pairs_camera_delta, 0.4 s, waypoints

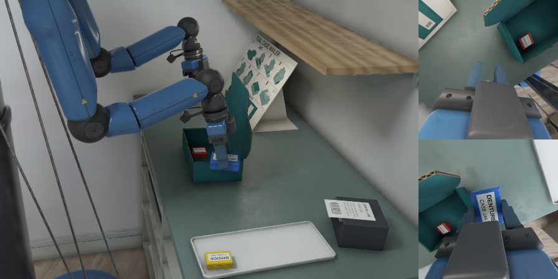R 42 52 1261, 18 89 42, -10 45 -89, 57. L -29 -162 1579, 19 93 32, -55 37 -75, 30. Base. Camera 735, 5 -89 -45

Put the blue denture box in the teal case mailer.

R: position x=-16 y=-47 z=+101 rotation rx=+0.8 ry=-14.6 rz=-6.7 grip=-4 | L: position x=+0 y=+0 z=+0 | base forward=+0 left=+0 turn_left=+0.0
